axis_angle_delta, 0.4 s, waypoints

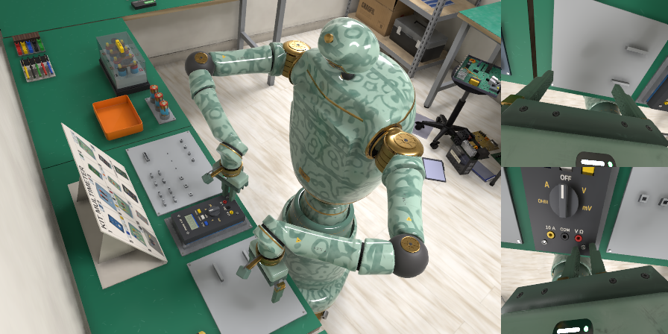R 414 -56 862, 0 0 -100, 32 -95 0, 19. L 497 278 927, 0 0 -100, -4 -100 0, 110. Base. Camera 880 688 1953, -40 -55 -73, -85 52 8

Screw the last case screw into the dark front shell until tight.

right position: 0.3 -0.4 0.0; rotation: 0.00 0.00 1.00 48.3
left position: 0.0 0.0 0.0; rotation: -0.54 -0.83 -0.14 0.1
